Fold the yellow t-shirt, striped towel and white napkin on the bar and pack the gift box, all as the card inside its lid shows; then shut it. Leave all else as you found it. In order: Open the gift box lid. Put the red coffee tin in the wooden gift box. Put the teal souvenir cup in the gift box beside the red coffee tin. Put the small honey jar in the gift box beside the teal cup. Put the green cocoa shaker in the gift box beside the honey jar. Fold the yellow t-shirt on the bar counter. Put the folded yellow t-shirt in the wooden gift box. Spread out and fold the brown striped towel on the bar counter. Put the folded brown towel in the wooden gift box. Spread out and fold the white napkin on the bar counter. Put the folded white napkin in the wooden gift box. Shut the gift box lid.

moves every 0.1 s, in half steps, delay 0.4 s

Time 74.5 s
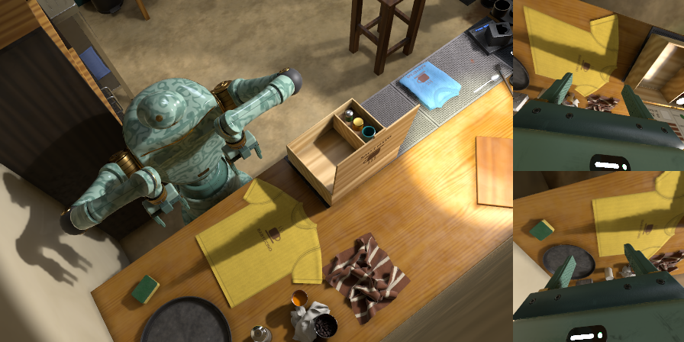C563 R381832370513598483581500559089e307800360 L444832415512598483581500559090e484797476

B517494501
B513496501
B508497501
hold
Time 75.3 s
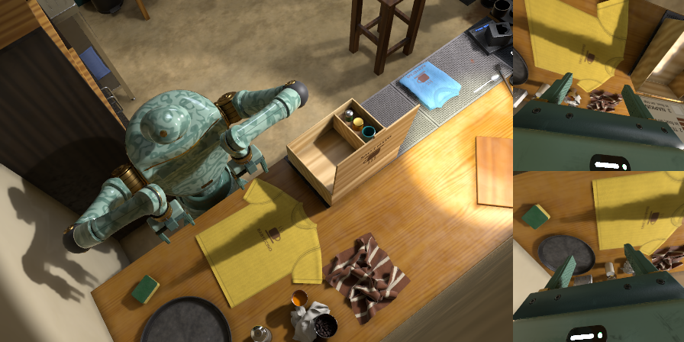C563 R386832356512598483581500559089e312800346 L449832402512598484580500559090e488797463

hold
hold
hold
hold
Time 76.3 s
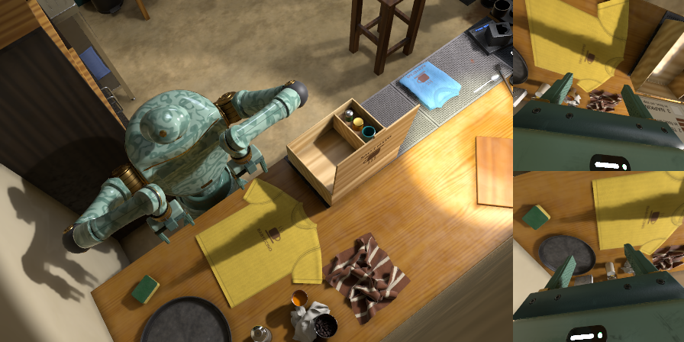C563 R386832356512598483583499556089e312800345 L448832402512598484578501563087e488797463

R510520490511582491500 L524520490494420511500
R508520489511582491497 L524520490496420513497
R510520490511582491500 L524520487496422513500
R511518489511582491497 L523518489496420513497
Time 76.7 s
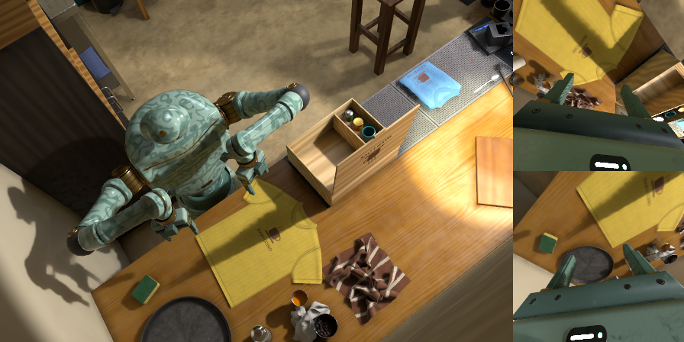C563 R388836354509598484599493511085e316802344 L453836400512599487541507591085e489800462

R511520489511582491500 L524518487494420511500e511532491
R511520489511582491496 L524520487494420511496
R513522484508584494500 L525524486496420510500
R513522482507584496497 L528524483497420508497
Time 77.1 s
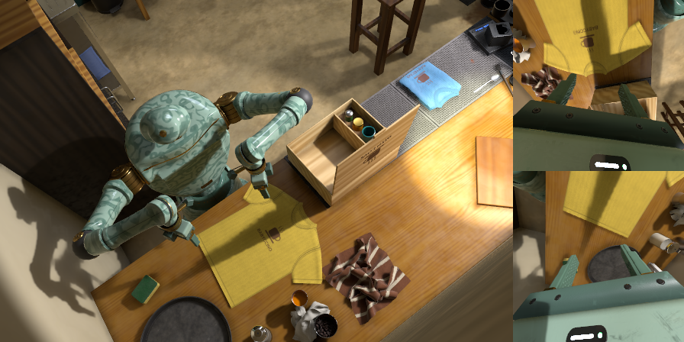C563 R390840352506599488587489452077e319806341 L458840398509599491484511598077e492805461

R513526479506582494500 L528524480497422506500
R513526476506584494496e514534489 L527526479497420506496e500512492
R513526476504582496500 L525526480497420506500e503528486
R513524479506582497496 L527524482497420506496e504538482
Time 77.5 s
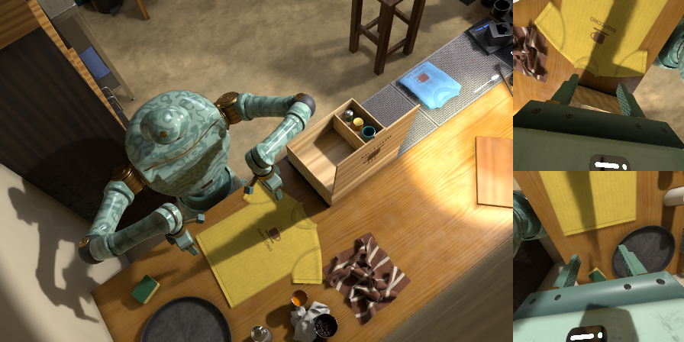C563 R393844349505600492544490411070e321811339 L464845395506600492431510572070e494811459

R513526479506584497500 L530526481497420506500
R514526477507584496497 L528526480497420506496
R514524477506582494500 L527524479497420506500
R513524479504582496496 L525526480497420506497
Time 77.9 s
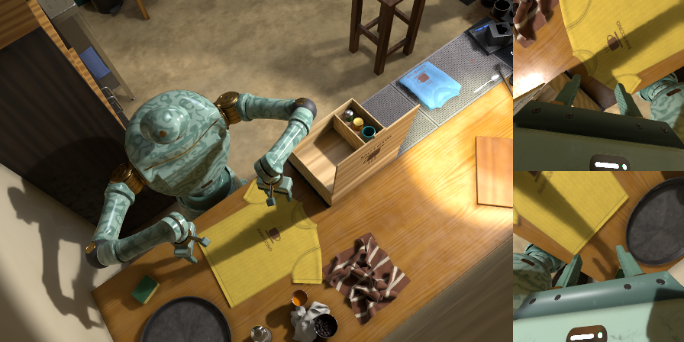C563 R395850344504600493486494401063e325817337 L469850391506600494403507523063e495816457

R513528479503584497500 L528528480497422506500
R515532479504584499500 L528532480499422504500
R515534479504582499500 L527532479500424503500
R514534477503584500495 L527534479500424503495e496516487
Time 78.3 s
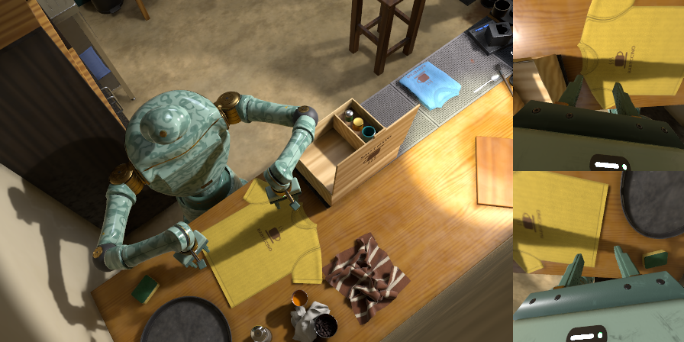C563 R398856339503600495432499427056e328823335 L476856386504600496406502465055e495823454

R514534477503584500500e514518500 L525534480500426503500
R515536479503584500497e511516500 L527534482500424503497
R515534479501582499500 L527536479500426503500e494520486
R515536479501582499497e514524500 L527536476500424503497
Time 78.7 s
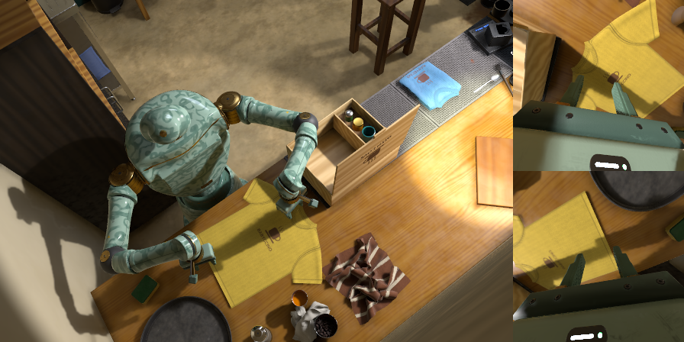C563 R402862335502600497402501478052e331830335 L482862382503600497440499420052e495829451

R515534479504582499500e513522501 L527534479500426503500
R514532480504580499500e516522501 L524532482500428500500e491516483
R513526484501566499500e513520501 L521528484500440500500e493510487
R508520489501550499500 L516518487500456500500
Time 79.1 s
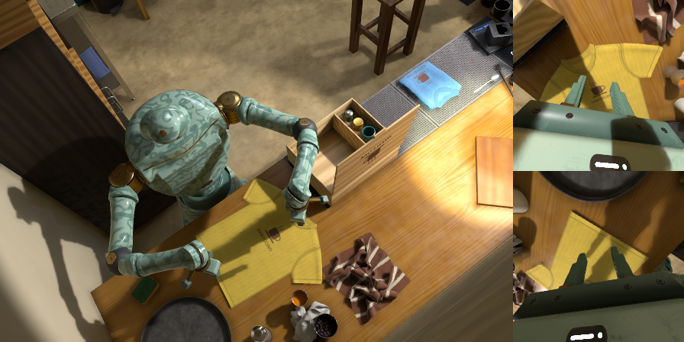C563 R405870330500600498407501538044e335834334 L487870378501600499490499401044e494833448

R504510496500528500500 L508508494499476501500
L501502499
R500498500500500500500
hold
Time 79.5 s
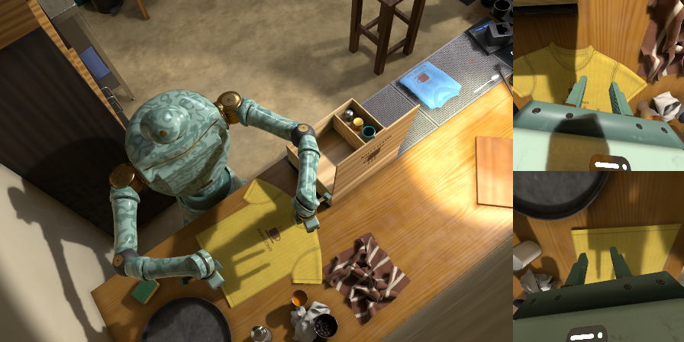C563 R408877326500600500441500581041e338838335 L493877373500600500539500408041e492836444

R499498501
R499500501 L500500503
R499512501 L500512503
R499526501 L499526501
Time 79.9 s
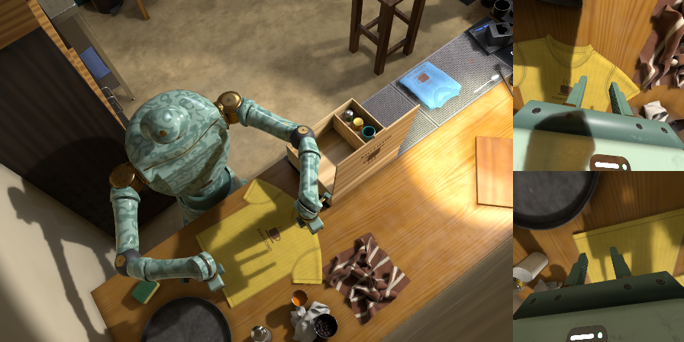C563 R409878325500600500452500588041e338840335 L494878372500600500549500413041e491837443

R499544501 L500546500
R499558499 L500558500
R497566500 L499564501
R497564500 L499564501
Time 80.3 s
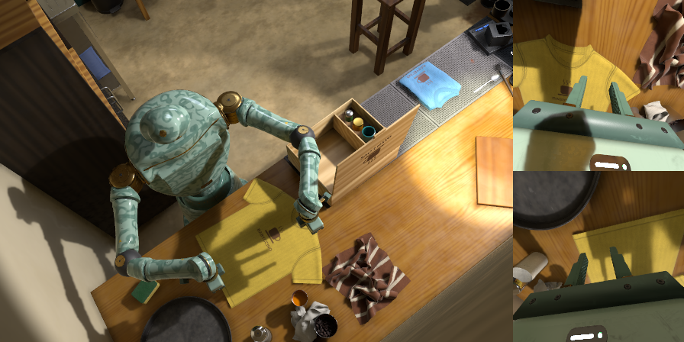C563 R409879325500600500451500587041e338840335 L494879373500600500549500413041e492838444

R497564500 L499564501
R500562500 L500562500
R500552500 L500552500
R499538501 L499538501
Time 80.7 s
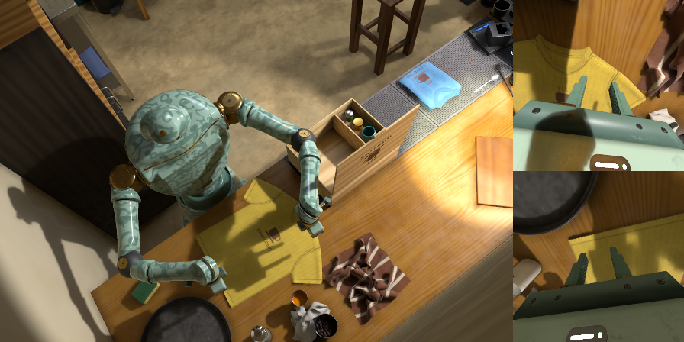C563 R408891325500600500451500587041e337847335 L494891373500600500549500413041e492845444

R499518501 L500518503
hold
hold
hold
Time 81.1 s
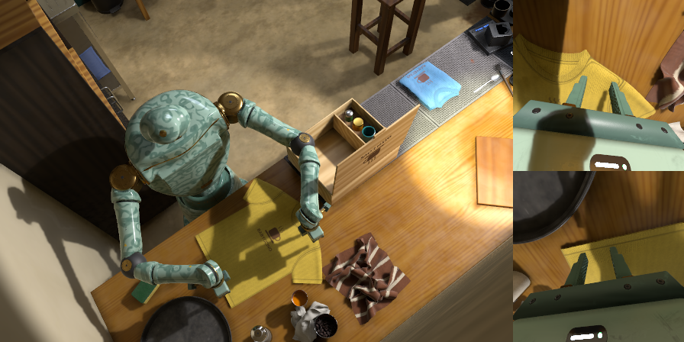C563 R408904325500600500451500587041e337855337 L494904373500600500549500413041e491852445

R499504501 L499504501
R499512501 L500512500
R500518500 L500518500
R500518500 L500518500
R500516500 L499516501
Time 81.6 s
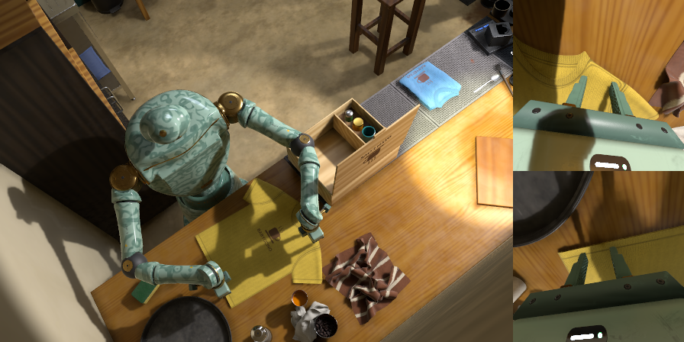C563 R408906325500600500451500587041e336856337 L494906373500600500549500413041e490854445

R499510501 L499510501
R499508501
L499506501
hold
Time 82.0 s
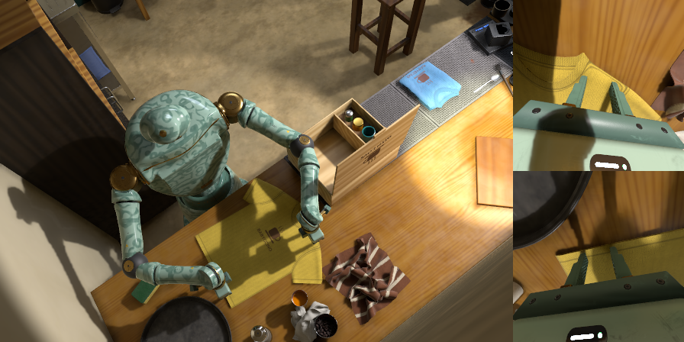C563 R408910325500600500451500587041e336858337 L494910373500600500549500413041e490855445

R499506501
hold
R499504501 L499504501
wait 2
R499504501500500500495 L499504501500500500495
hold
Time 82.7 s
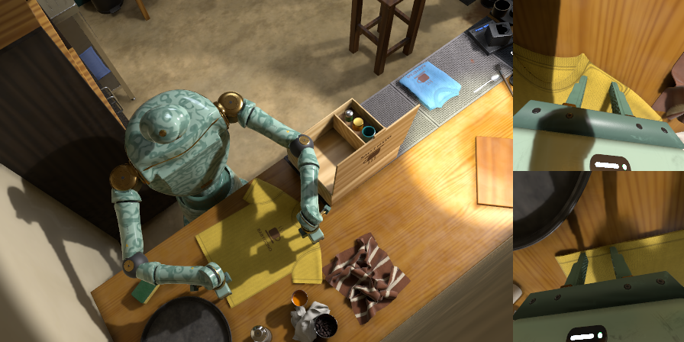C563 R408910325500600500451500587041e337859337 L494910373500600500549500413041e490855445

hold
R500506500
R500506500500500500495 L500506500500500500495
hold
R500504500 L500504500
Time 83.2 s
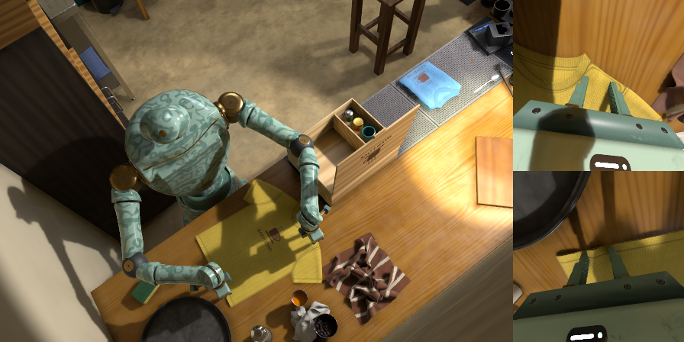C563 R408910325500600500451500587036e336859337 L494910373500600500549500413036e490855445

hold
R500506500500500500495 L500506500501500499495
hold
R499504501500500500497 L500504500500500500497
hold
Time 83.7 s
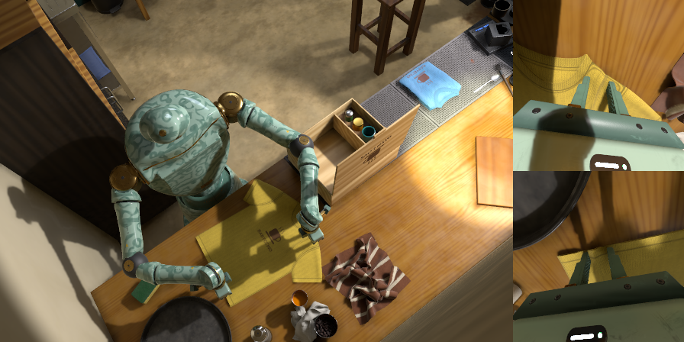C563 R408910325500600500451500587032e336859338 L494910373500600500549500413031e490855445

R500506500500500500497 L500504500500500500497
L500506500
hold
L500504500
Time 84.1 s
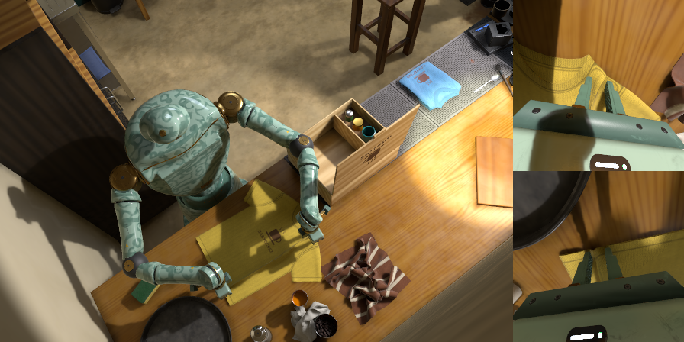C563 R408910325500600500451500587024e336859337 L494910373500600500549500413024e490855444

R500504500500500500495 L500504500500500500495
L500506500
R500506500500500500497 L500506500500500500497
hold
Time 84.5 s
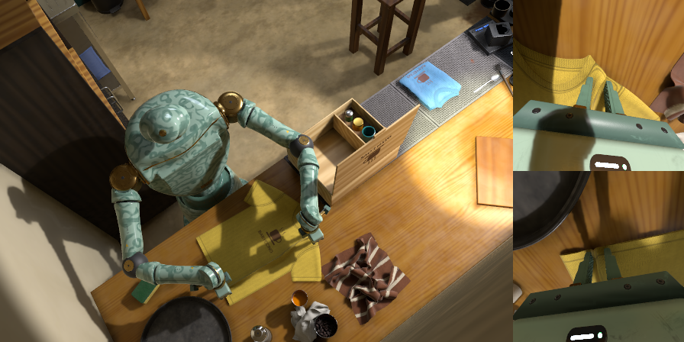C563 R408910325500600500451500587021e336859338 L494910373500600500549500413021e490855444

R500506500500500500493 L500504500500500500493
R500506500500500500493 L500506500500500500493
L500506500500500500495
R499504501
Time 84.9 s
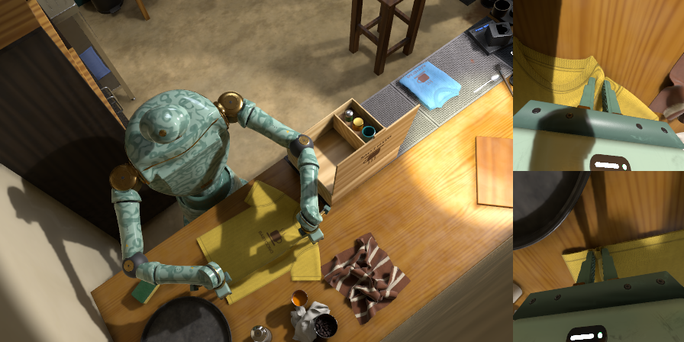C563 R408910325500600500451501587014e336859337 L494910373500600500549500413014e490855444

hold
R500506500 L500504500
hold
hold
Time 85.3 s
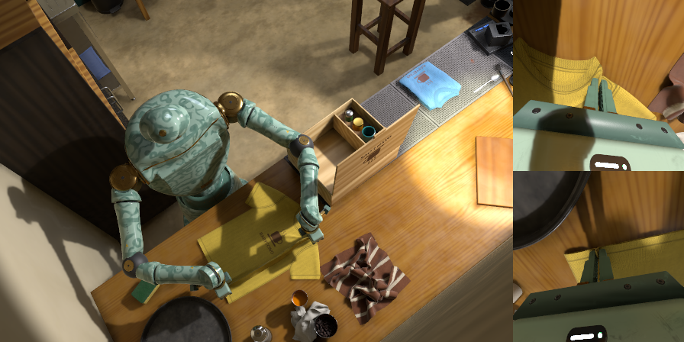C563 R408910325500600499451501587006e336859337 L494910373500600500549500413003e490855445

L500506500
hold
hold
hold
hold
hold
L500504500
hold
L500506500
hold
hold
hold
hold
hold
L500504500
hold
L500506500
R499504501
hold
R500506500
hold
L500504500
hold
L500506500
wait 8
L500504500
hold
R500504500 L500506500
hold
hold
R499506501
hold
hold
L500504500
hold
L500506500
hold
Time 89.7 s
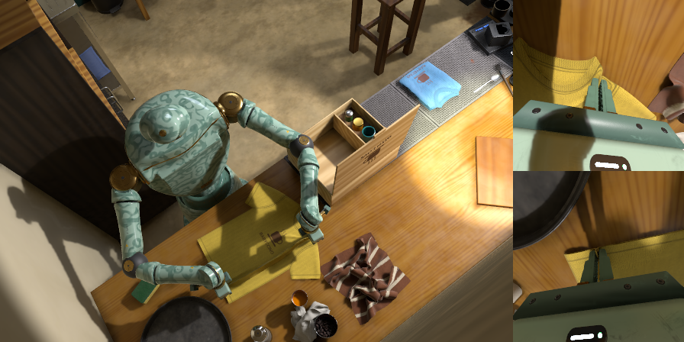C563 R408910325500600499451501587006e336859337 L494910373500600500549500413003e490855444

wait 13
R500492500501500501500 L500494500
R500478500 L500480500
R500458497500498500495 L499458501499500499500
R499442496 L497442503497498497500
R499434493499498499500 L496434501
R499436490497498497500 L496438499497498497500
R500438489497496497500 L496438499497498497500
R500436489497496497500 L496436501496496499500
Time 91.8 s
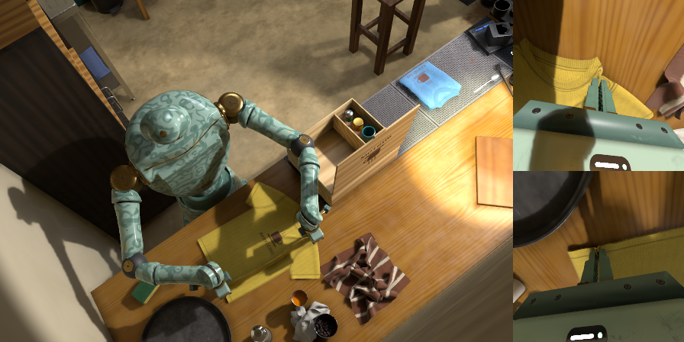C563 R408906325500600500451500587004e336856337 L494906373500600500549500413003e491853445

R500436492 L496436501496496499500
R500436492496498499500 L497436500
R504438487494496497500 L499438496497498497500
R506440483494496497500 L500438494494496497500
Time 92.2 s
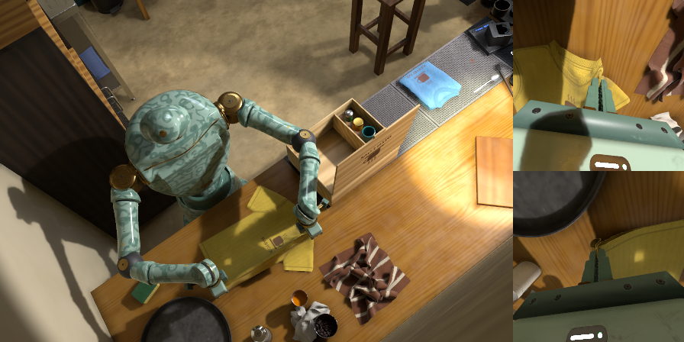C563 R408893322502600498449502586004e336848335 L493893372502600498550497414003e492846445

R507440482494496497500 L501440493493496496500
R507440482493496496500 L501440493493496496500
R506440483493496496500 L500438492494498494500
R506438483493498496500 L500438492494498494500
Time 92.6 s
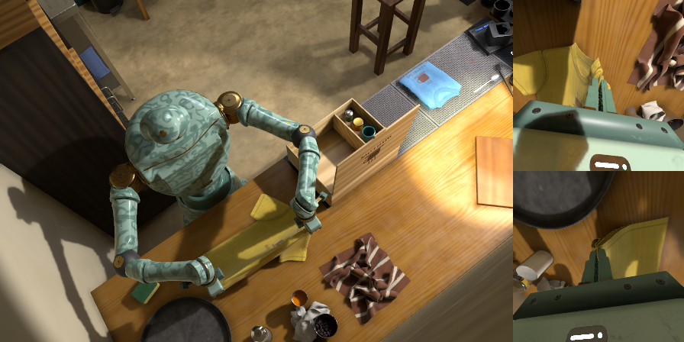C563 R409879320503600495447506585004e337840335 L493879372504600495552494415003e492839445

R508438483493498496500 L501440493493496496500
R508438483493496496500 L501440493493496496500
R508438483493496496500 L501438493493496496500
R507438482493496496500 L501438490493496496500
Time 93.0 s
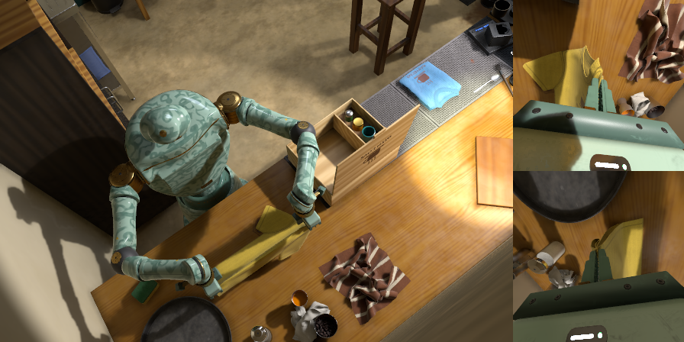C563 R410867316506599491445511583004e338832335 L493867370507599491554488417003e492831445

R507440482493496496500 L503438492493496496500
R508440480493498496500 L504440490494498494500
R511442477491498494500 L507440484493498493500
R515444473490498493500 L511442477491498494500
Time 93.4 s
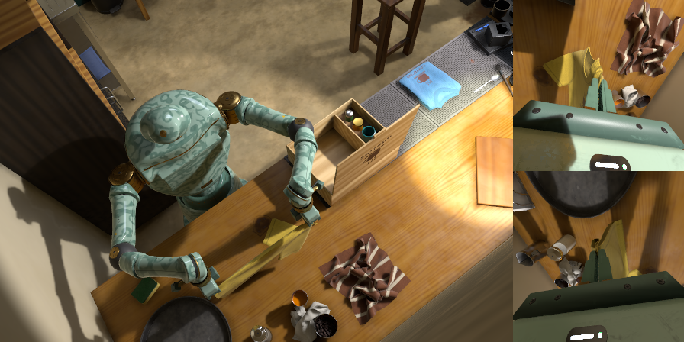C563 R412854312509599487444516581004e341824337 L493854368510599486556483419003e490824444

R517444469490498493500 L514444474491498494500
R518444470490500493500 L514444474490500493500
R518444470490500493500 L514444474490500493500
R517446472489498494500 L513446476490498493500
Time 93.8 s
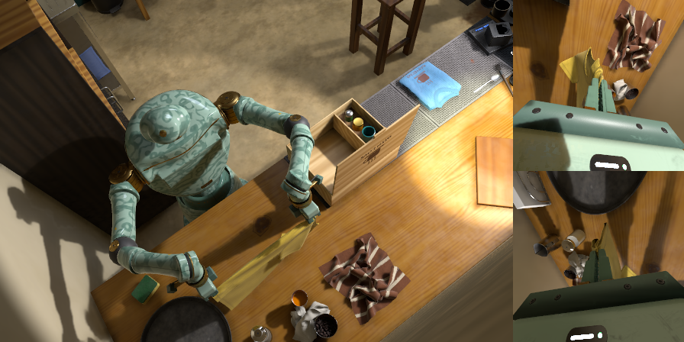C563 R414842308513598483443521579004e344816339 L495842366514597482556477421003e487816442

R514454477 L511454480491498494500
R510466484494500497500 L508466486
R506482491 L504480493497500497500
R500492497497500497500
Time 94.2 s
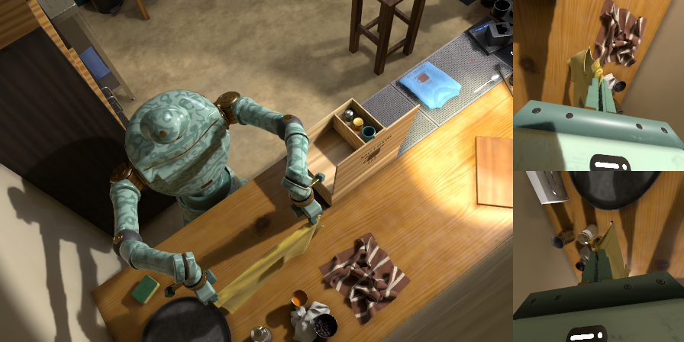C563 R418830301518596477444529577004e350809343 L498830360518596476556471422003e481809437

hold
hold
hold
hold
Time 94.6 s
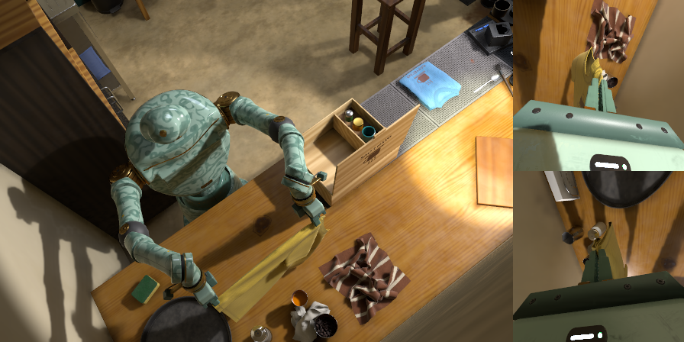C563 R421823297520594474444533576004e356805348 L500823357520594473556466424003e475805434

hold
hold
hold
hold
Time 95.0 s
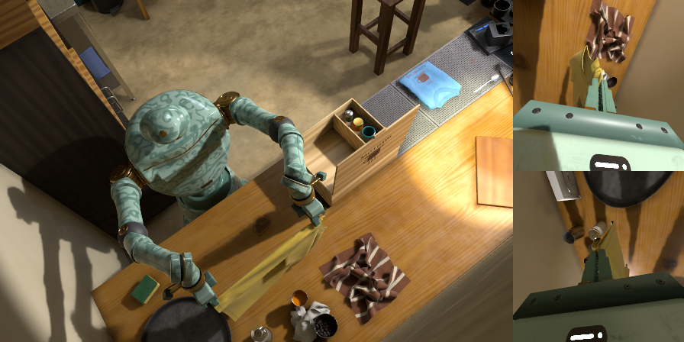C563 R421823297520594473444534576004e356805347 L500823357521594473555466424003e475805434

hold
hold
hold
hold
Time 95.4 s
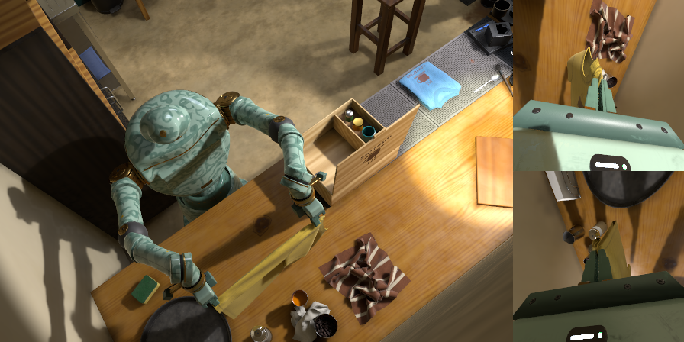C563 R421823297520594473444534576004e356805347 L500823357521594473555466424003e475805434

hold
hold
hold
hold
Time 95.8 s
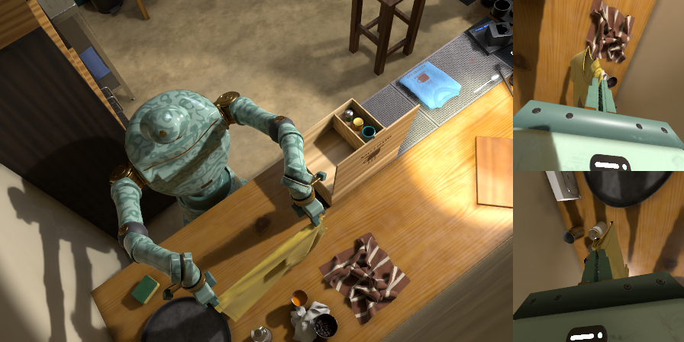C563 R421823297520594473444534576004e356805347 L500823357521594473555466424003e475805434

hold
hold
R499500501 L499500501
R497510503501500501500 L499510504
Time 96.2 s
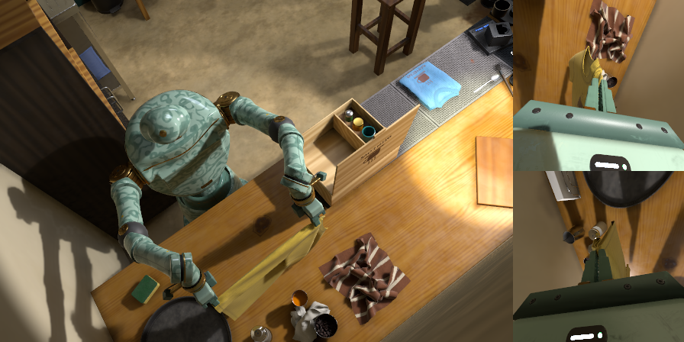C563 R421823297520594473444534576004e356805347 L500823357521594473555466424003e475805434

R496522507 L497522506500500503500
R493536513503500503500 L496538510503500506500
R487544518504500504500 L490548516506498506500
R480546526504500504500 L482546524506500503500
R475542534506500503500 L477542531504500504500
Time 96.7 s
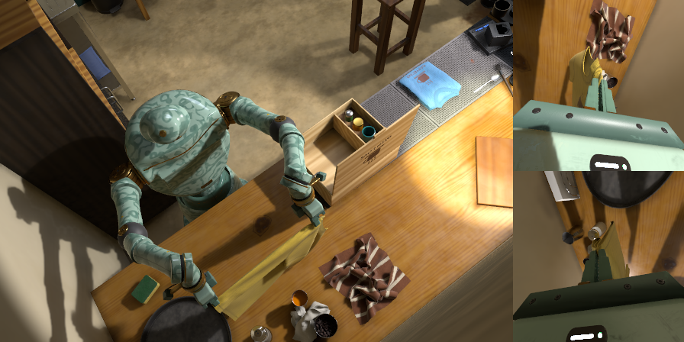C563 R420825298520594474444533576004e355806347 L499824357521594473555466424003e476806434

R470538538506500503500e459538476 L475538537504500504500
R472538537e457536480 L473538538504500504500
R473540535504500504500e465530485 L475540537
R473540535504500504500e467526487 L475540537504500504500
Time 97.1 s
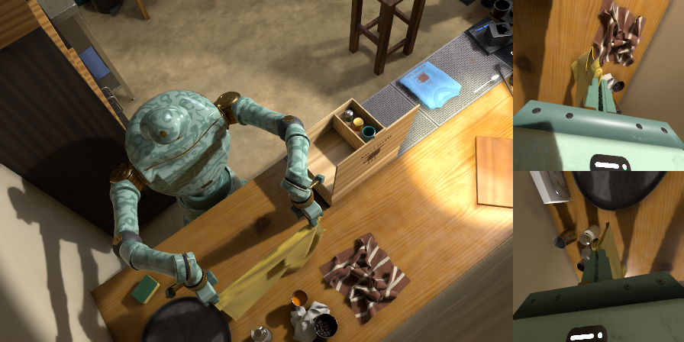C563 R418834302517595476443530577004e349811342 L497834360518595476557470423003e482811438

R475540537506500503500 L475540537506500503500
R473540535506500503500 L475540534506500503500
R473540535506500503500 L475540534504500504500
R473538535504500504500 L475540537504500504500
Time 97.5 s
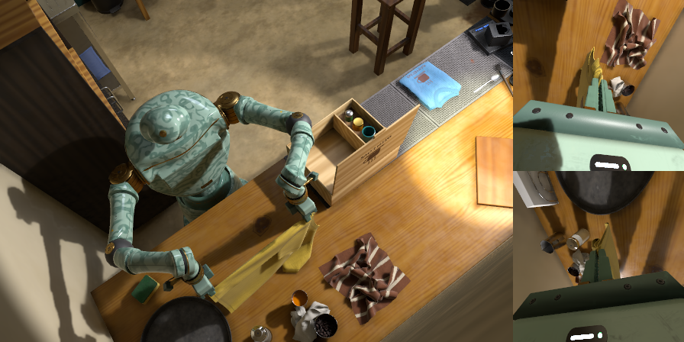C563 R412842309515596478443527577004e340818338 L492842368516596478557473423003e489818445

R475538537504500504500 L475538537506500503500
R473538535504500504500 L476538535506500503500
R473540535504500504500 L473540535
R473540535506500503500 L476540535503500503500
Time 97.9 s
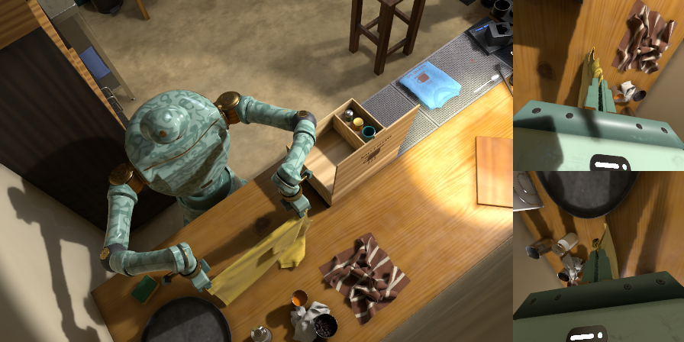C563 R407851316514597482442523578004e333824335 L486851375513597481558477422003e493823450

R475540537506500503500 L475540537504500504500
R473540535504500504500 L473540535504500504500
R473540535504500504500 L475540534506500503500
R475538534 L475538534506500503500
